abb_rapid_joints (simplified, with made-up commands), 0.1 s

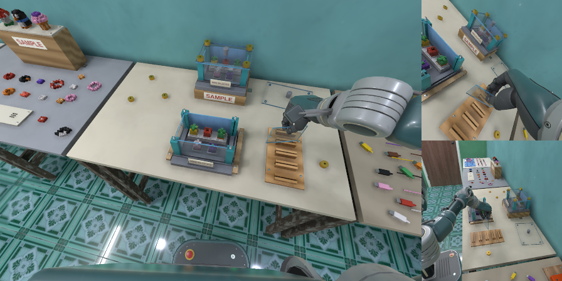R joints 113 80 -112 140 60 -66 61, 425 -206 154, 3 1 -100, 99 12 3, 0, tips 16 41 124, 24 54 125, 7 54 125, -10 43 56, -22 42 51. Torso joints 615. Base. Head 2 57. Camera 122 -2 543, 55 2 -84, 4 -100 0
MoveAbsJ [113.1,79.6,-111.8,139.9,60.4,-65.6,60.7], v10, fine, tool0;
g_MoveTo 0.0;
Set_thumb [15.7,40.7,124.1];
Set_index [24.1,53.5,125.4];
Set_middle [7.1,53.6,124.9];
Set_ring [-10.1,43.2,55.8];
Set_little [-21.9,41.6,51.0];
Set_torso [614.7];
Set_base [0.0,0.0,0.0];
Set_head [2.2,56.8];

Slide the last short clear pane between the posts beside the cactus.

MoveAbsJ [113.0,79.0,-110.7,139.3,64.0,-60.8,52.2], v150, fine, tool0;
Set_thumb [17.3,56.6,117.5];
Set_index [21.9,45.2,122.3];
Set_middle [6.0,46.1,121.2];
Set_ring [-10.2,43.5,55.6];
Set_little [-21.5,41.6,50.9];
Set_base [0.0,0.1,0.0];
Set_head [2.1,56.8];
